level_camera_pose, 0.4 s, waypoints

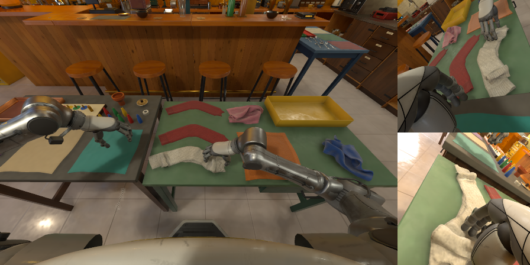R 85 580 302, -3 100 1, -95 -3 31, 81, tips 11 2 134, 25 100 135, 6 99 135, -12 100 132. L -341 457 331, 0 100 0, -87 0 -50, 69, tips 12 -8 134, 25 -94 135, 7 -93 135, -11 -94 131. Base. Head 0 50. Camera 1397, 0 77 64, 100 0 0
R521645325497600501405497531081t500500500i500500500m500500500r500500500 L415614333500600500413500450069t500500500i500500500m500500500r500500500 B500500500 E500500

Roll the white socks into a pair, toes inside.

R521646326498600500405498531075t501503499i500496500m500498500r500499500
